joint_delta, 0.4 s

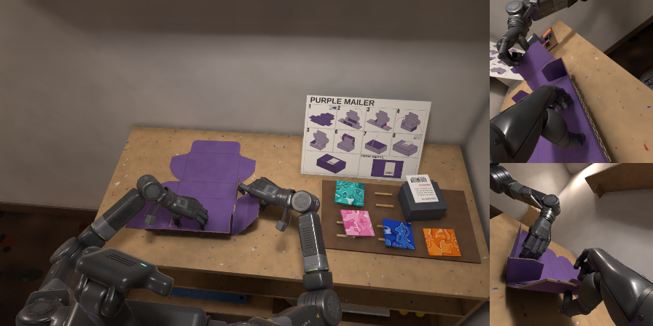R joints 40 34 -21 81 100 -64 -59, 563 -164 99, 23 52 -82, 33 75 57, 29, tips 15 16 107, 16 77 107, 6 43 75, -10 40 66, -21 39 60. L joints 54 21 -49 82 75 -78 -45, 493 32 17, 0 0 -100, -4 100 0, 62, tips 16 -7 124, 21 -86 125, 4 -82 124, -13 -86 121, -27 -88 109. Torso joints 274. Base. Camera -199 -300 1241, 62 11 -77, 12 -99 -5

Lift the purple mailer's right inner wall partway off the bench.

R553527484514477465572499t500501499i500499500m500500500r500500499l501500499 L497498491492492499497498t499498500i500502501m500498501r500500500l500500500 B500500500
